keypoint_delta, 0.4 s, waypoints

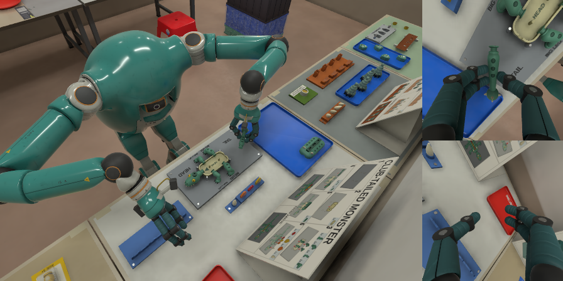R -57 643 195, 64 64 -42, 12 -63 -77, 43, tips 0 -31 146, 12 29 147, -12 30 147. L 140 700 560, 1 99 -12, -96 4 28, 11, tips 0 15 145, 12 -15 147, -12 -12 147. Base. Camera 777, 2 79 61, 100 -3 0

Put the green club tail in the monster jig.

R500500500501497497500503503t500501500i500500500m500500500 L480511484500498502469499492t500494498i500504499m500505498
